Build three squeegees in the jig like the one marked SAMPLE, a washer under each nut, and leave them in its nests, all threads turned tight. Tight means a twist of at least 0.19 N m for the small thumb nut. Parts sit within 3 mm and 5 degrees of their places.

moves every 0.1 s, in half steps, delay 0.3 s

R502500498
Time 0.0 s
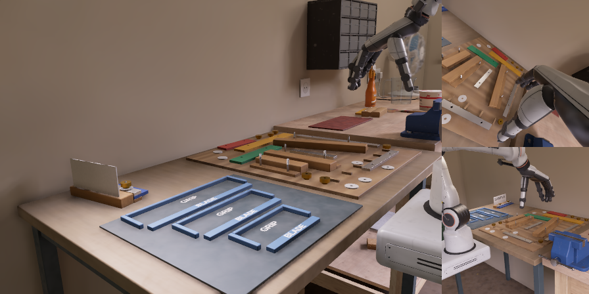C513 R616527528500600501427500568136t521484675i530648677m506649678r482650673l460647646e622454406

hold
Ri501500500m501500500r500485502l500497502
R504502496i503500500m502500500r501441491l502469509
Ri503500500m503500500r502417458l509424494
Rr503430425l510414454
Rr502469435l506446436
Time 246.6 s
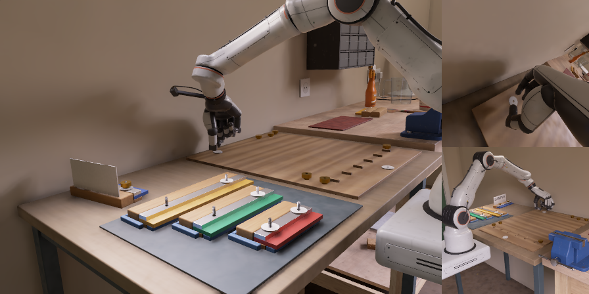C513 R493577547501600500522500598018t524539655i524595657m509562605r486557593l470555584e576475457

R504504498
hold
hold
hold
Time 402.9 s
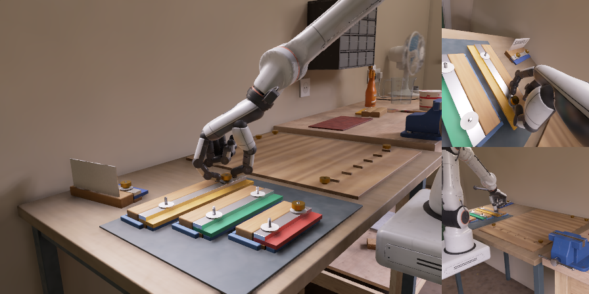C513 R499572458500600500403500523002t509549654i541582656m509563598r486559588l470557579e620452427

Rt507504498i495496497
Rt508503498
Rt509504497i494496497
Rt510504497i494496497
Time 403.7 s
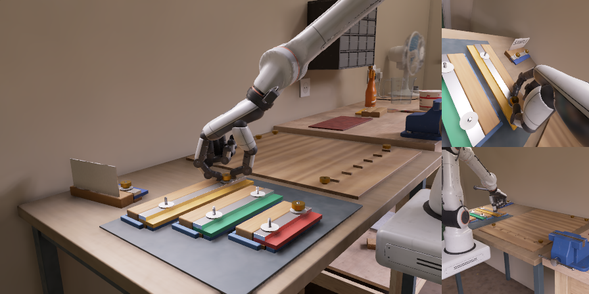C513 R499572458500600500403500523006t519546654i531584657m509563598r486559588l470557579e620452427

Rt503498500i498503500
Rt501495500i499506500
Rt499496499i501505500
R502500496t494498500i507502500
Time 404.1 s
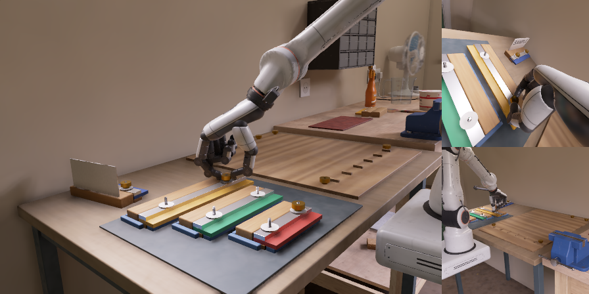C513 R499572458500600499403500523008t525545655i525585657m509563598r486559588l470557579e620452427

Rt488503500i513498500
Rt485506500i514494500
Rt490507500i509494500
Rt497507499i502493499
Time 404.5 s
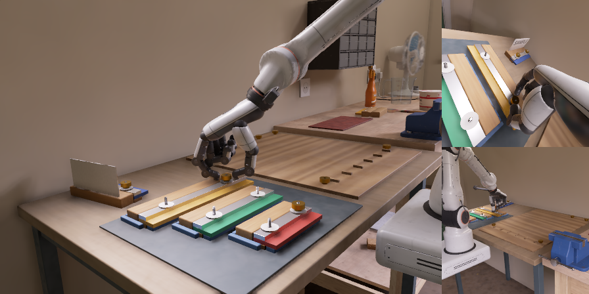C513 R499572458500600500403500523013t519542654i533589657m509563598r486559588l470557579e620452427

Rt504508499i497492498
Rt506509498i494491497
Rt506506499i495494498
Rt506504499i496496498
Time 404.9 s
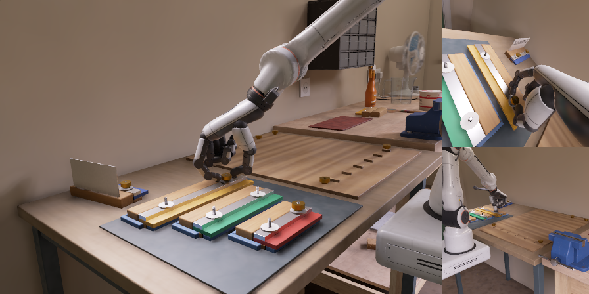C513 R499572458500600500403500523000t510550654i540580656m509563598r486559588l470557579e620452427

Rt507504498i495496497
Rt509503497i495497497
Rt510504497i494497497
Rt510504497i494496497
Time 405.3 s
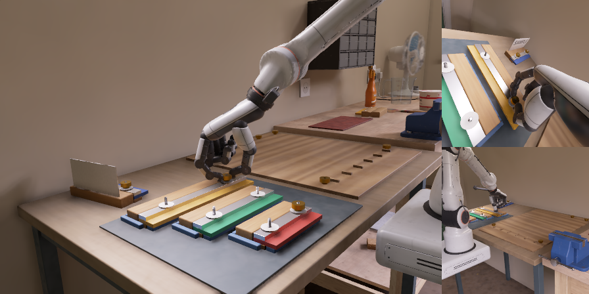C513 R499572458500600500403500523000t512550655i537581657m509563598r486559588l470557579e620452427

Rt510505497i494496497
Rt509506497i495495497
Rt508507497
Rt504499500i498502500
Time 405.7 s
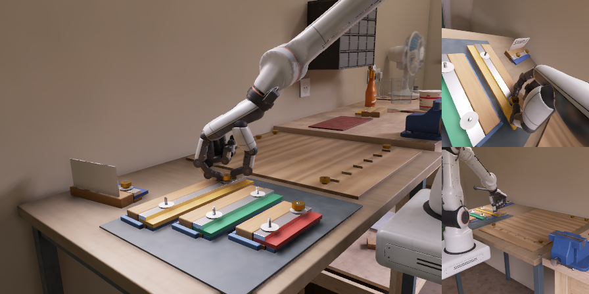C513 R499572458500600500403500523007t520546654i530584657m509563598r486559588l470557579e620452427

Rt502496500i499505500
Ri500505500
Rt496498500i504503500
Rt489501500i510499500
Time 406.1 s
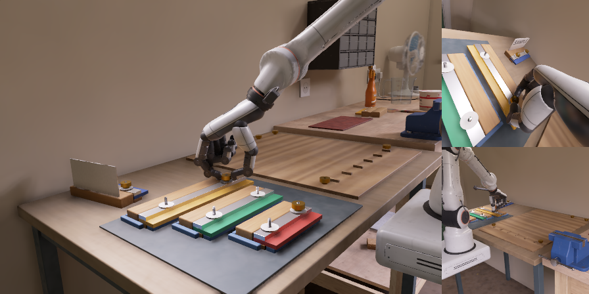C513 R499572458500600499403500523010t525544654i526587656m509563598r486559588l470557579e620452427

Rt485505500i514495500
Rt486506500i511494500
Rt494507499i505494499
Rt502508498i499493498
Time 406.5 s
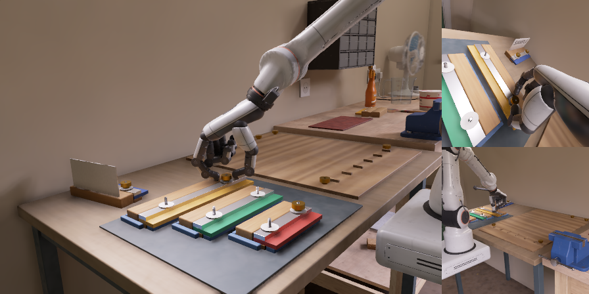C513 R499572458500600500403500523011t515543654i536588657m509563598r486559588l470557579e620452427

Rt506509498i495491498
Rt507506499i495493498
hold
Rt507504498i496496497
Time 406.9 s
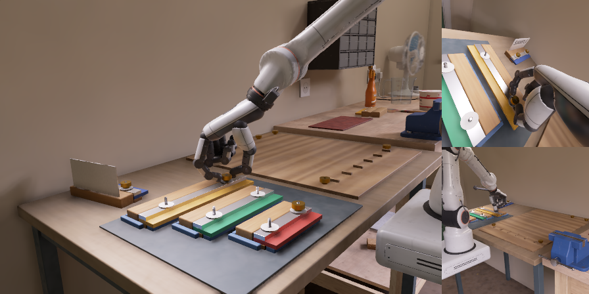C513 R499572458500600500403500523000t510551653i540580655m509563598r486559588l470557579e620452427

Rt508503498i495496497
Rt510503498i494497497
Rt510504497i493497497
Rt510505497i493496497
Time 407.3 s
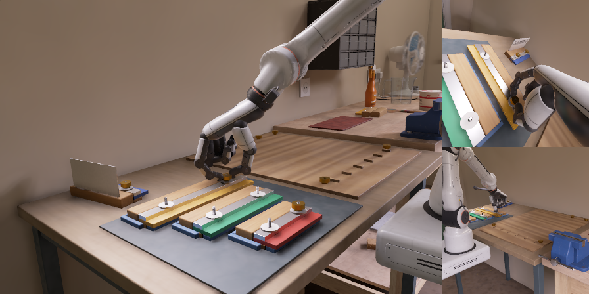C513 R499572458500600500403500523001t513550654i537581656m509563598r486559588l470557579e620452427

Rt510506497i494495497
Rt509507497i496494497
Rt505500500i497501500
Rt503498500i499503500
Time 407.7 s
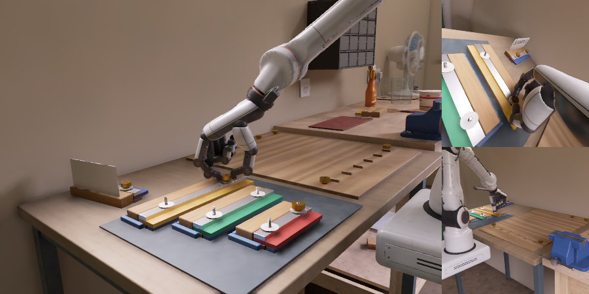C513 R499572458500600500403500523007t520546654i528585656m509563598r486559588l470557579e620452427

Rt502496499i500505500
Rt499497499i502504500
Rt493499500i508501500
Rt487504500i513497500
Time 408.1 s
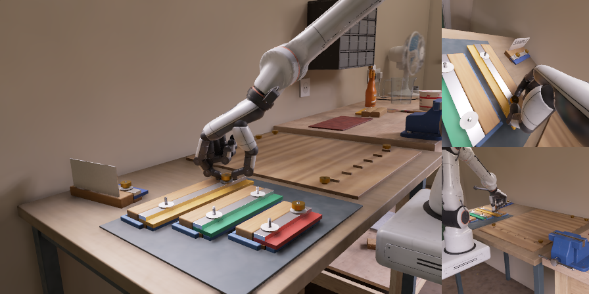C513 R499572458500600499403500523012t525543654i525588656m509563598r486559588l470557579e620452427

Rt486507500i514494500
Rt491507500i508493500
Rt498507500i501493499
Rt504508499i495492498
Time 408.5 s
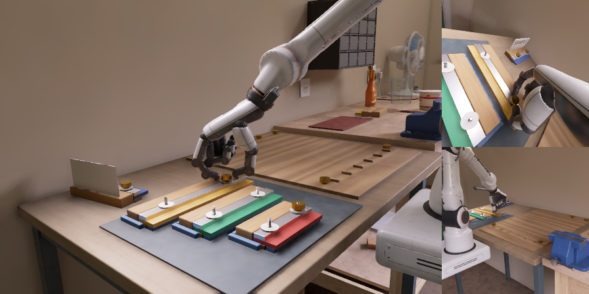C513 R499572458500600500403500523009t512545654i539587657m509563598r486559588l470557579e620452427

Rt506509498i494492497
Rt507506499
Rt507505498i496495497
Rt508504497i495496497
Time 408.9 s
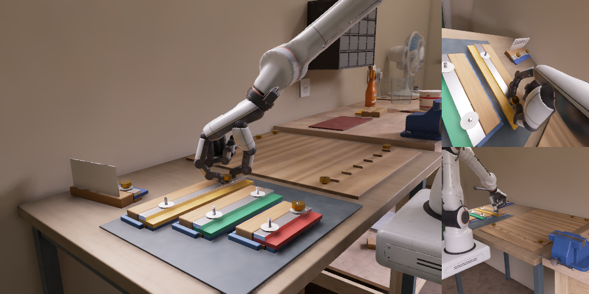C513 R499572458500600500403500523000t510551654i539580656m509563598r486559588l470557579e620452427

Rt509504497i494496497
Rt510504497i494496497
Rt511505497i494496497
Rt511506497i494495497
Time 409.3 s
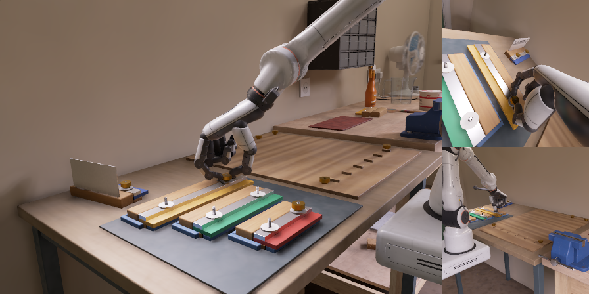C513 R499572458500600500403500523003t514549654i535582657m509563598r486559588l470557579e620452427

Rt510507497i495494497
hold
Rt503499499i499502499
Rt501496499i499505499
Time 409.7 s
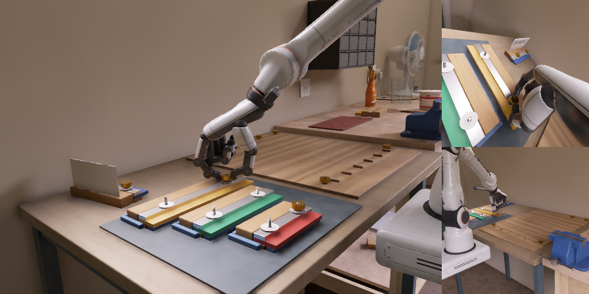C513 R499572458500600499403500523008t523545655i527585657m509563598r486559588l470557579e620452427

Rt500496499i501505500
Rt495498500i505502501
Rt488502500i511498500
Rt485505500i514495500
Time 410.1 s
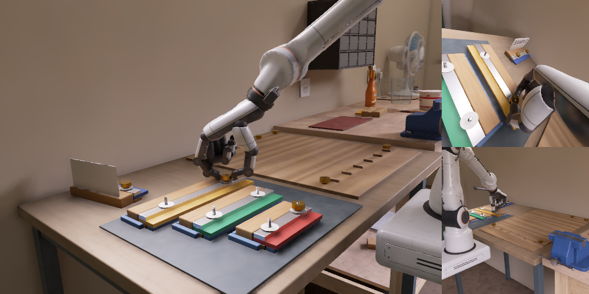C513 R499572458500600499403500523013t525542654i525589656m509563598r486559588l470557579e620452427

Rt488507500i510494500
Rt496507499i504493499
Rt503508499i498492498
Rt507509498i495491497
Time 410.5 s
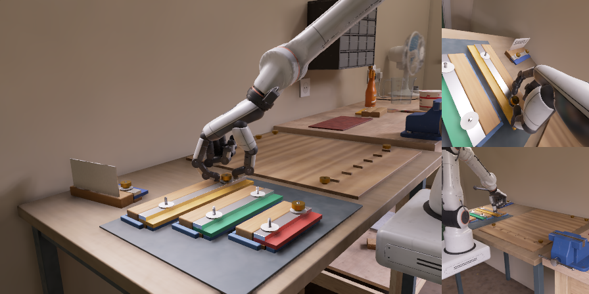C513 R499572458500600500403500523007t510546654i540585657m509563598r486559588l470557579e620452427

Rt507506499i495494498
hold
Rt507504498i495496497
Rt508504498i495496497
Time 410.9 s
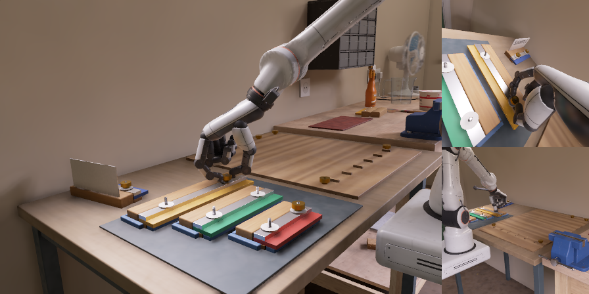C513 R499572458500600500403500523000t511551654i539580656m509563598r486559588l470557579e620452427

Rt509504498i494496497
Rt510504497i494496497
Rt510505497i493496497
Rt509506497i494495497
